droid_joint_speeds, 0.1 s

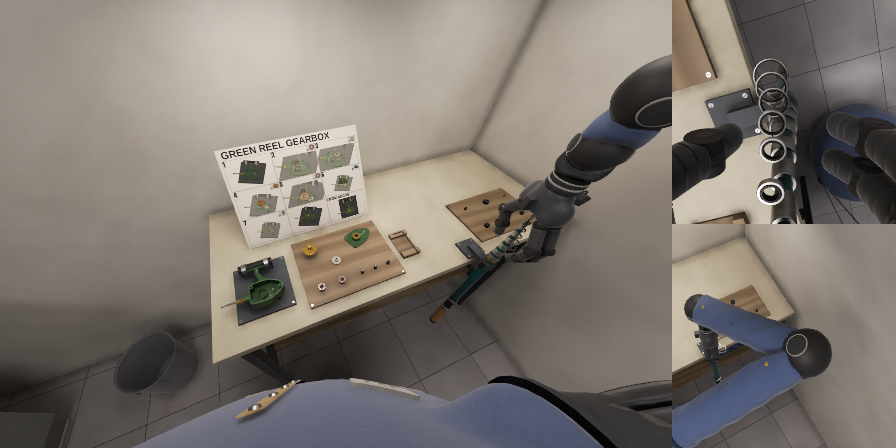R joints -12 124 4 138 -58 15 -33, 466 -462 123, -1 1 -100, -100 -1 1, 62, tips 0 -43 177, 15 41 178, -15 42 178. Torso joints 599. Base. Camera 131 -9 591, 66 -1 -75, -2 -100 -1

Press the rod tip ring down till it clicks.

[-0.10, -0.03, 0.00, 0.00, 0.03, -0.10, 0.00, 0.59, 0.000, 0.000, 0.000, 0.000, 0.000, 0.000, 0.000, 0.000, 0.000, -0.001, 0.000, 0.000, 0.00]
